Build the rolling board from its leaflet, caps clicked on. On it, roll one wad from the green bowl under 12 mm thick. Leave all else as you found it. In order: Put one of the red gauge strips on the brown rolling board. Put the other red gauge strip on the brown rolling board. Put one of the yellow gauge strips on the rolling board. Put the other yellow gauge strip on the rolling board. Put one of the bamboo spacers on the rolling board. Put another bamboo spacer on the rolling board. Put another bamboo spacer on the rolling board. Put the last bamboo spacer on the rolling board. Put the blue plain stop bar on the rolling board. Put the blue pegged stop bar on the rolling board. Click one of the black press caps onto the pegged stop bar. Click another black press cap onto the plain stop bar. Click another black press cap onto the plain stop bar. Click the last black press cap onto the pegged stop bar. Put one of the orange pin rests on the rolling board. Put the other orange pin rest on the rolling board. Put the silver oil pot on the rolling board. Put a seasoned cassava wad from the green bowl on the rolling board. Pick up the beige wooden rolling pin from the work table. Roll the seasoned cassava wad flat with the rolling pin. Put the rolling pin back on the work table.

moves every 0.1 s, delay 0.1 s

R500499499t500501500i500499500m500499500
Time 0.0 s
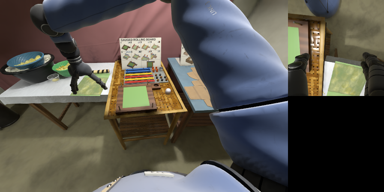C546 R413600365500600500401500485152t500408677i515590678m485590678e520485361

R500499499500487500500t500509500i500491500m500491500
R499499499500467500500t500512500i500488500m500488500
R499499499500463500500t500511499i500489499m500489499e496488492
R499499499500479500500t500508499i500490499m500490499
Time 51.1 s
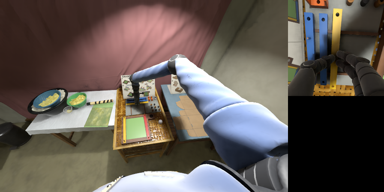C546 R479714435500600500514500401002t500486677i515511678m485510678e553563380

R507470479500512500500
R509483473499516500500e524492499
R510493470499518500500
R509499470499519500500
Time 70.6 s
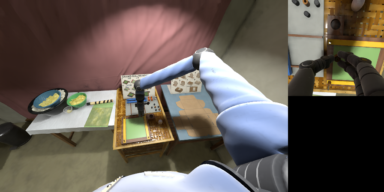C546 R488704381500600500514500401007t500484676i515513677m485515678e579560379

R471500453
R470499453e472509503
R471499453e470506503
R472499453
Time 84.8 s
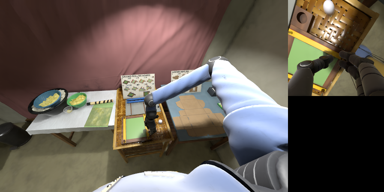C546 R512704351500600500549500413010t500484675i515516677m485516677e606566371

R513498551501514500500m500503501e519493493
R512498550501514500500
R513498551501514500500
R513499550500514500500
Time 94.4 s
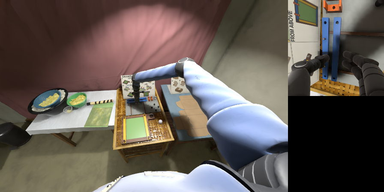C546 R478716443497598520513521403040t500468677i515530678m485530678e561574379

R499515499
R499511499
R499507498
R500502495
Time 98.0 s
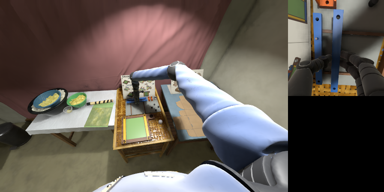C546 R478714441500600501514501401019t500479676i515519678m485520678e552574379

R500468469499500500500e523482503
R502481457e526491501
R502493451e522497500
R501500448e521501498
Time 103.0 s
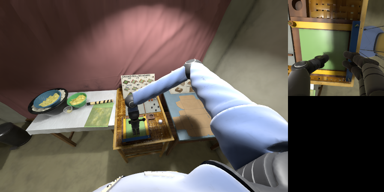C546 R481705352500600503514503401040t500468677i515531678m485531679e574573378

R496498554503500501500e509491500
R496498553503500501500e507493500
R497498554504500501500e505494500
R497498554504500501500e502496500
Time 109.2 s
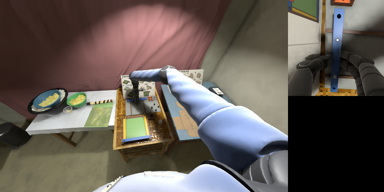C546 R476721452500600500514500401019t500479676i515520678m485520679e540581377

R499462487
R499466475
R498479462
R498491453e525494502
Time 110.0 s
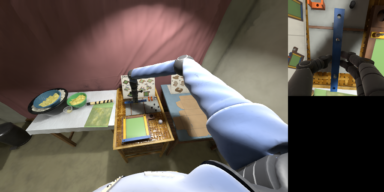C546 R475706424500600501514501401019t500479676i515520678m485520679e563569379

R497499449
R497499449
R497500449e507504499
R498501453e505504499
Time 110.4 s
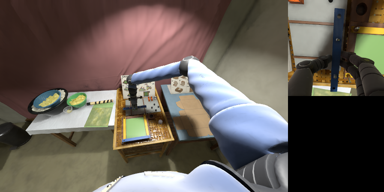C546 R474706402500600501514501401019t500479676i515520678m485520679e569571379

R498506466e500508499
R498511481
R499508492
hold
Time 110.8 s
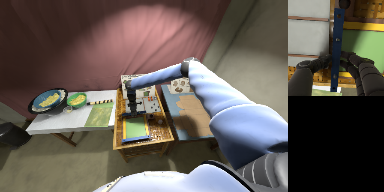C546 R473709390500600501514501401019t500479676i515520678m485520679e569573379

hold
R499498499
R499499499
R498502500
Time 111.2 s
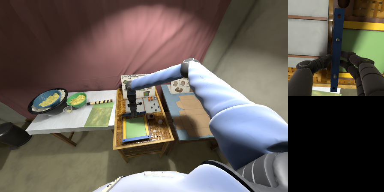C546 R473709390500600500514500401019t500479676i515520678m485520679e569573379

R497505500499500500500
R497506500
R499506499
R500507499
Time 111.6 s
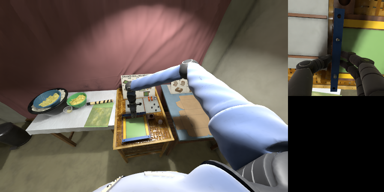C546 R473712390500600499514499401019t500479676i515520678m485520679e568575378

R500509499
R499511499
R499511499t500511496i500491497m500490496
R499507499t500504499i500497499m500497499
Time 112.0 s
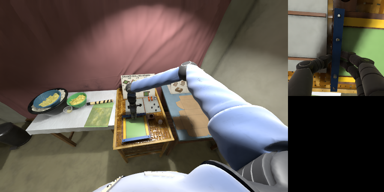C546 R473717390500600499514499401019t500479676i515520678m485520679e567579378

Rt500499500i500501500m500501500
Rt500498500i500502500m500502500
Rt500497500i500503500m500503500
Rt500496500i500504500m500504500
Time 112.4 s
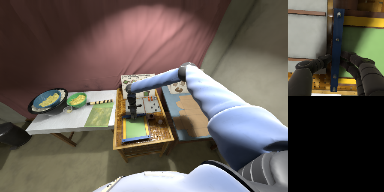C546 R472718390500600499514499401024t500476677i515522678m485522679e567579378

Rt500491500i500508500m500509500
Rt500493500
hold
hold
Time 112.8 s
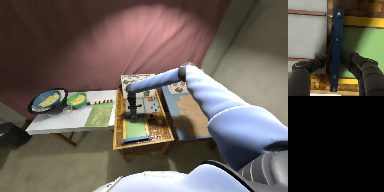C546 R473718390500600499514499401039t500468677i515530678m485530679e567579378

hold
hold
R500487499
R501475500t500505500i500495500m500494500
R508467506i500494500
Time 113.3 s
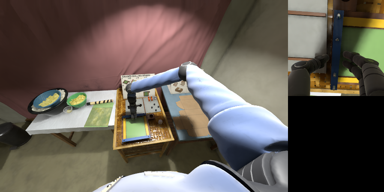C546 R473715390500600499514499401040t500468677i515530678m485531679e567578378

R517468513t500505500i500494500m500493500e518476502
R530479522500500500500t500505500i500494500m500493500
R539491530t500501499i500499499m500498499
R542498533t500507498i500494498m500493498
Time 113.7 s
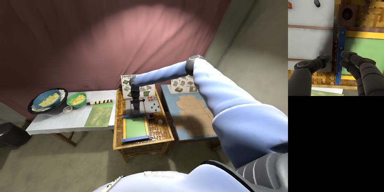C546 R483704398500600500514500401026t500475677i515523678m485523679e576569379

R542499534t500503500i500498500m500498500
R542499533t500505499i500495499m500495499
R542498532t500511496i500491497m500490497e523494495
R542498532t500499501i500501501m500501500e521493495
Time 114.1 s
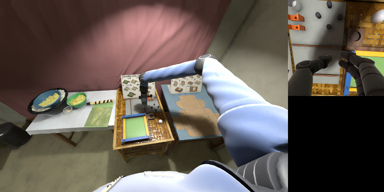C546 R503704414499600499514499401013t500482675i515517677m485516677e591566375

R542498532
R542499533i500505502
R542499533
R538506529
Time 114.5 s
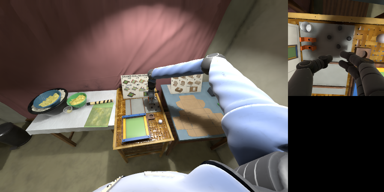C546 R522705429499600499514499401019t500478677i515520678m485520678e599564373

R531514524502500499500
R518520514
R507521505
R501513499
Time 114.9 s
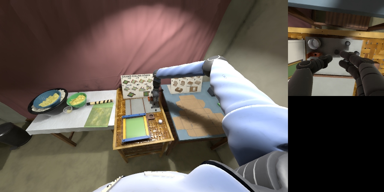C546 R531713436500600500514500401020t500478677i515520678m485520678e599569372

R499503498
hold
hold
hold
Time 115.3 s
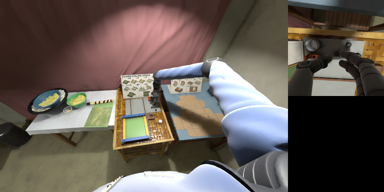C546 R531714436500600501514501401020t500478677i515520678m485520678e599569372

R498506500e492505502
R497514501499500500500e487510502
R497516501
R499515499
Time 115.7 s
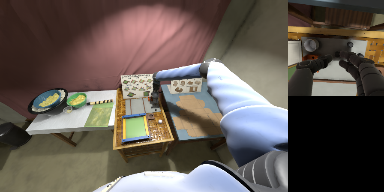C546 R530719436500600499514499401020t500478677i515520678m485520678e596572373

R500513499
R499510499
R499505499
hold
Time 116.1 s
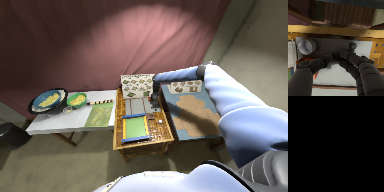C546 R530724436500600499514499401020t500478677i515520678m485520678e594576373

hold
Rt500505500i500496500m500496500
Ri500495500
Rt500505500i500495500m500496500
Rt500505500i500495500m500495500
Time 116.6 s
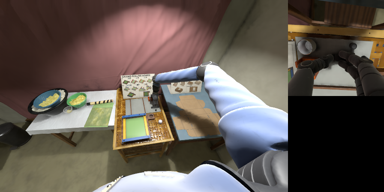C546 R530724436500600500514500401011t500483677i515516678m485517678e594576373

Rt500505500i500495500
Rt500501500i500499500m500499500
Rt500506497i500496498m500497498
Rt500511495i500492496m500492497
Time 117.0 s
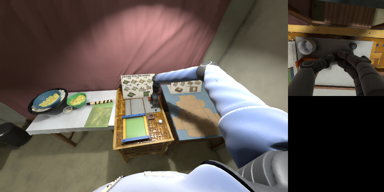C546 R530724436500600500514500401008t500484677i515515679m485515678e594576373

Rt500515493i500488495m500489496
R499492499
R499484498t500511495i500490496m500492497
R500472499
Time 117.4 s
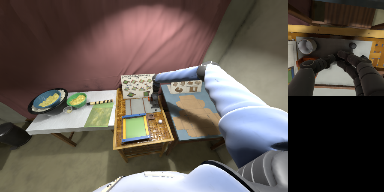C546 R530722436500600500514500401005t500487676i515514678m485513677e595575373

R498464498
R490459494500501500500t500511495i500489496
R480462487t500513495m500491497e500480502
R468475481e490488504
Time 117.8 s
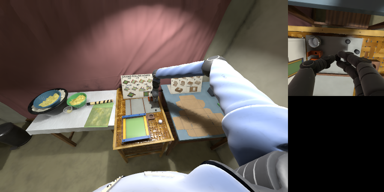C546 R526706434500600501513501401003t500487676i515514678m485511677e599565373

R458490476e480500506
R454498473t500512494m500493497e475506507
R454499473t500508496i500491496m500496498e473506507
R454499473
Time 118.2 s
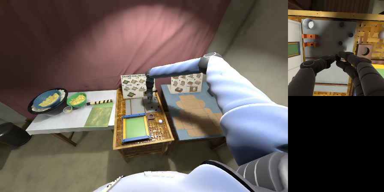C546 R508703424500600500513500401003t500487676i515515678m485511677e591564375

R454498472i500491497
R455499472t500509496
R454499472
R454499473t500510496m500494498
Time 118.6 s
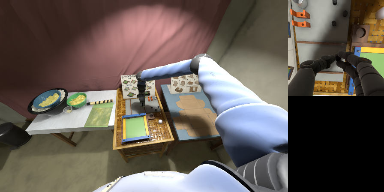C546 R489703412500600500513500401004t500487676i515515678m485512677e579567378

R454499473i500490496e465507504
R454499473e465505503
R454499472e465506502
R455499472t500511495m500493497e464508501
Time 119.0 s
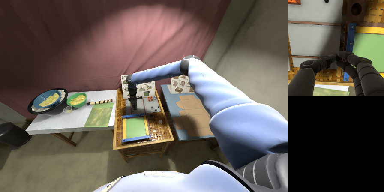C546 R469704401500600500513500401004t500487676i515515678m485512677e564569379

R455498473e463508500
R454498473i500489496e461507499
R457500474
R469507481t500512495
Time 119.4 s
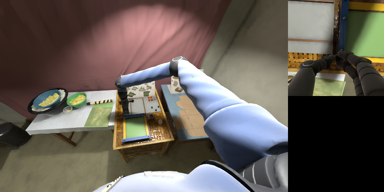C546 R450703390500600500513500401004t500487676i515515678m485512677e548572379

R483512490
R494509496m500492497
Ri500488495
hold
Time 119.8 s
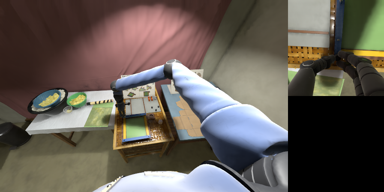C546 R446707388500600500513500401004t500487676i515515678m485511677e544575379

hold
R498502498
R498506498
R499508498
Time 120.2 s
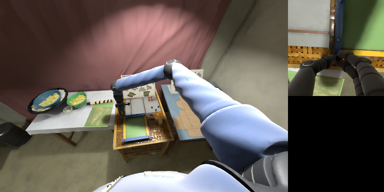C546 R446708388500600500514500401004t500487676i515515678m485511677e543576379

R499508499
R499509499
R499509499
R499510499
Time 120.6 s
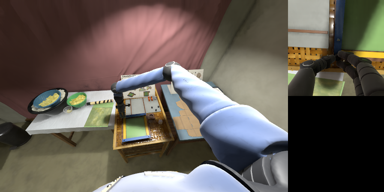C546 R446712388500600500513500401003t500487676i515514678m485511677e543578378

R499511499
R499511499
R499510499
R499505499
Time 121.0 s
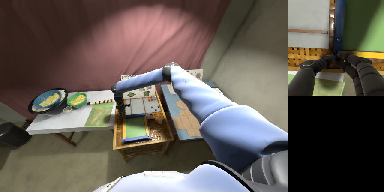C546 R445713389500600500514500401003t500487676i515514677m485510676e542579379

R500501498
R499497498
R499494498
R499494498
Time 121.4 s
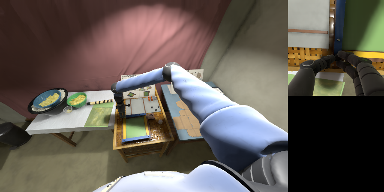C546 R446712388500600499513499401004t500486676i515514677m485511677e543578378

hold
hold
Rt500507497i500494498m500496498
Rt500500499i500500499m500500499
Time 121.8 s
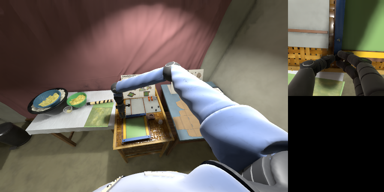C546 R446712387500600500513500401004t500486676i515514678m485511677e543578378

Rt500499500i500501500m500501500
Rt500497500i500503500m500503500
Rt500496500i500503500m500504500
Rt500494500i500505500m500506500
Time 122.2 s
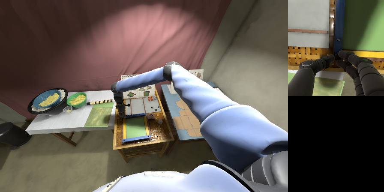C546 R446711388500600500514500401010t500483676i515517678m485514677e543578378

Rm500506500
Ri500502500m500504501
hold
Rt500499500
R500493499m500501500
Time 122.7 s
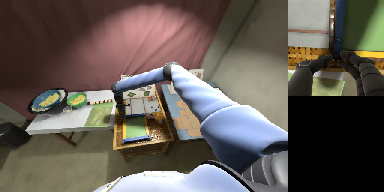C546 R446711388500600500513500401019t500479676i515521678m485520678e543578378

R500484499
R509479503
R525482509
R539488515e535488503
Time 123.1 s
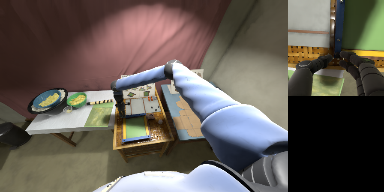C546 R449705389500600500514500401020t500478676i515521678m485521678e550573379

R545494518e538490502
R546498519e540494500
R546500518e538496499
R546499519
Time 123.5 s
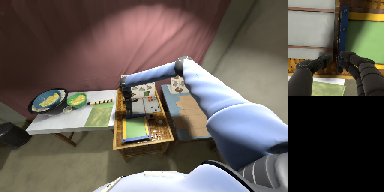C546 R468703397500600500514500401020t500478676i515521678m485521678e566569379

R546499518
R546498518
R546498518
R546499518e533495494
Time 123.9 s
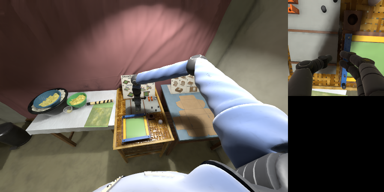C546 R488703405500600500513500401020t500478676i515521678m485521678e583567377

R546499518e533492493
R546498518
R548499518
R547498519
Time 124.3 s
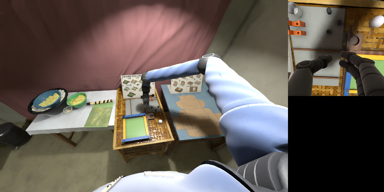C546 R509703413500600500514500401020t500478676i515521678m485521678e597564373

R546498519501499500500
R546498519
R546499518e522496492
R541505516
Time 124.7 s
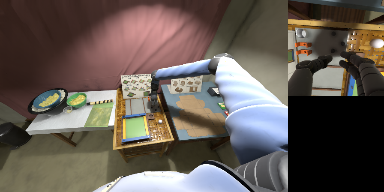C546 R529704421499600500515500401020t500478676i515521678m485521678e609562369

R533515513
R522522508
R510521504
R503516500
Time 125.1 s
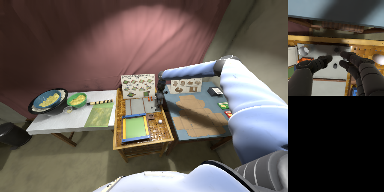C546 R542711427499600500514500401020t500478676i515521678m485521678e612567367

R500507498
hold
hold
hold
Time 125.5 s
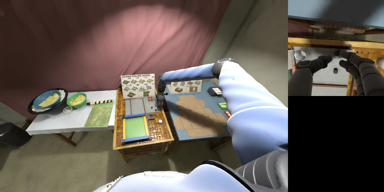C546 R542714427500600500514500401020t500478676i515521678m485521678e612568367

R499506500
R498514500499501499500
R498517499
R498515499
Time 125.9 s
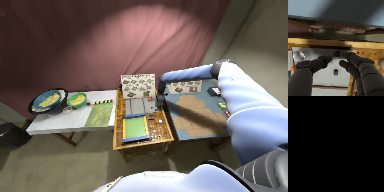C546 R541719427500600499514499401020t500478676i515521678m485521678e609571368

R500512499
R500510499
R500505499
hold
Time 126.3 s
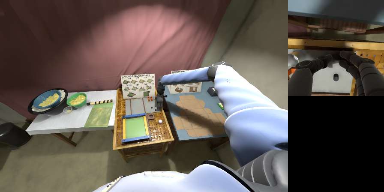C546 R542724427500600499514499401021t500478676i515521678m485521678e608575368

hold
Rt500504500i500495500m500495500
hold
R499499498t500504500i500495500m500495500
Rt500504500i500495500m500495500
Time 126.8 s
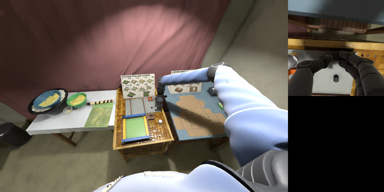C546 R542724427500600500514499401015t500481676i515518678m485518678e608574368

Rt500504500i500495500m500495500
Rt500499500i500495500m500495500
Rt500503499i500497499m500498499
Rt500509496i500494497m500495497
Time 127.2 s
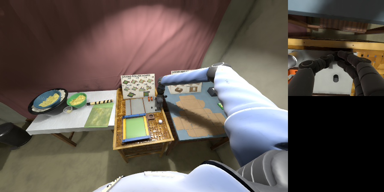C546 R542725427500600500514499401009t500483677i515514679m485514679e608575368

Rt500515494i500491496m500492496
Rt500515494i500490496m500491496
R499494499i500489495m500491496
R499488499
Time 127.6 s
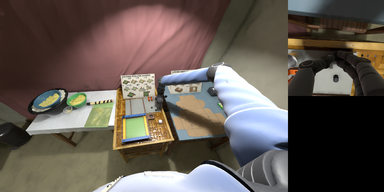C546 R542725427500600499514499401005t500485676i515513678m485512677e608574368

R499479499e504488500
R500468499m500491497e505481501
R496460495
R488458487
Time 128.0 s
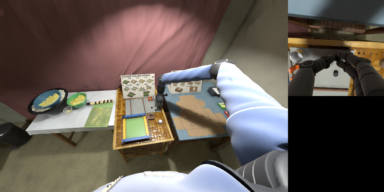C546 R542714427500600500514500401005t500485676i515513678m485512677e612566367

R479468476
R471484467
R466496462
R465500460e488503505
